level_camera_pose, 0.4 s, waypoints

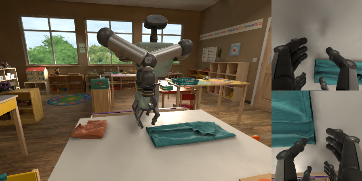R 58 321 629, -1 100 0, -98 -1 -18, 47, tips 0 -33 145, 23 32 147, 0 32 147, -23 32 147. L 40 324 758, 1 100 0, 98 -1 18, 47, tips 0 33 145, 23 -32 147, 0 -32 146, -23 -32 147. Base. Camera 1167, 0 23 97, 100 0 0
R515580407499600500402499482047t500500500i500500500m500500500r500500500 L510581439501600500598499518047t500500500i500500500m500500500r500500500 B500500500

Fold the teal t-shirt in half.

R515581407499600500402499482047 L510581439501600501598499518048 B562513500
